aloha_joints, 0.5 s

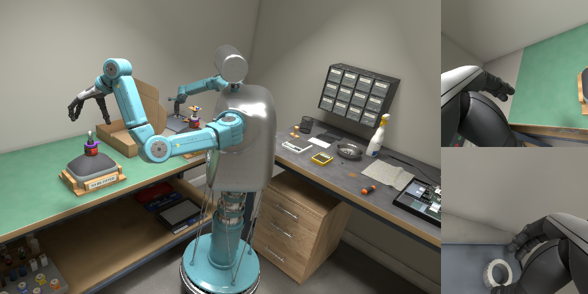R joints 78 75 -100 62 56 -48 84, 447 -712 40, 0 -2 -100, 30 -95 2, 50, tips 15 14 125, 24 79 126, 7 78 125. L joints 86 41 -22 90 51 -115 19, 551 352 420, 0 0 -100, -100 0 0, 96, tips 15 12 123, 21 -106 124, 4 -106 125. Torso joints 294. Base. Camera 72 1342 909, 2 -88 -47, -99 -9 12
[1.506, 0.708, -0.392, 1.568, 0.889, -2.009, 0.324, 1.00, 0.015, 0.012, 0.123, 0.021, -0.106, 0.124, 0.004, -0.106, 0.125, 1.356, 1.301, -1.743, 1.079, 0.975, -0.846, 1.461, 0.52, 0.015, 0.014, 0.125, 0.024, 0.079, 0.126, 0.007, 0.078, 0.125, 0.294, 0.000, 0.000, 0.000]

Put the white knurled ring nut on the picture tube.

[1.506, 0.708, -0.392, 1.568, 0.889, -2.008, 0.324, 1.00, 0.015, 0.012, 0.123, 0.021, -0.106, 0.124, 0.004, -0.106, 0.125, 1.312, 1.268, -1.748, 1.033, 0.976, -0.803, 1.486, 0.52, 0.015, 0.014, 0.125, 0.024, 0.079, 0.126, 0.007, 0.078, 0.125, 0.294, 0.000, 0.000, 0.000]
